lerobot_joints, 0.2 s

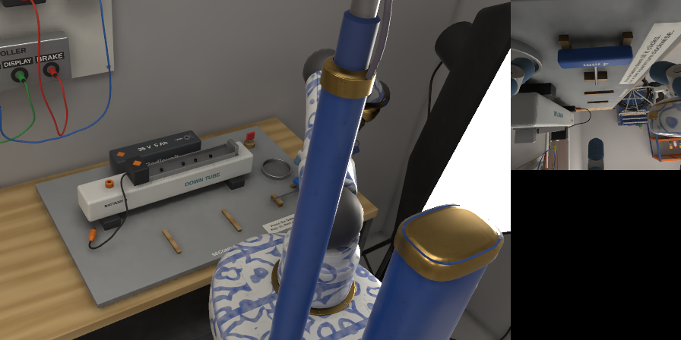R joints 27 67 -39 73 52 100 132, 415 -253 910, -8 71 -70, -86 31 40, 113, tips 0 -69 147, 54 31 147, -53 31 147. Torso joints 582. Base. Camera -475 548 1797, 65 -46 -61, -50 -86 11
{"j1.pos": 27.0, "j2.pos": 66.7, "j3.pos": -39.4, "j4.pos": 73.5, "j5.pos": 51.6, "j6.pos": 100.2, "j7.pos": 132.3, "grip.pos": 79, "thumb_x.pos": 0.0, "thumb_y.pos": -69.2, "thumb_z.pos": 146.6, "index_x.pos": 54.1, "index_y.pos": 31.0, "index_z.pos": 146.6, "middle_x.pos": -53.1, "middle_y.pos": 30.8, "middle_z.pos": 146.6, "t1.pos": 581.7, "forward.pos": 0.0, "left.pos": 0.0, "turn_left.pos": 0.0}

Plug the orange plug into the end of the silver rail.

{"j1.pos": 27.5, "j2.pos": 66.4, "j3.pos": -39.5, "j4.pos": 72.4, "j5.pos": 51.3, "j6.pos": 101.3, "j7.pos": 132.8, "grip.pos": 76, "thumb_x.pos": 0.0, "thumb_y.pos": -63.2, "thumb_z.pos": 146.4, "index_x.pos": 54.6, "index_y.pos": 31.5, "index_z.pos": 146.6, "middle_x.pos": -52.6, "middle_y.pos": 30.3, "middle_z.pos": 146.4, "t1.pos": 581.7, "forward.pos": -0.2, "left.pos": 0.2, "turn_left.pos": 0.0}
